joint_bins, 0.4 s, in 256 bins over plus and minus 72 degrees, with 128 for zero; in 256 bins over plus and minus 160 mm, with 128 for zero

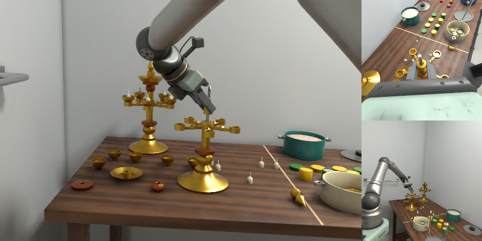R joints -22 39 -22 86 -32 75 -61, 581 -85 215, -17 -71 -68, -97 23 0, 22. Torso joints 480. Base. Camera -4 566 376, 71 -67 -23, -68 -73 5

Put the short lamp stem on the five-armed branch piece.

128 130 128 129 128 125 130 0 128 128 128 128
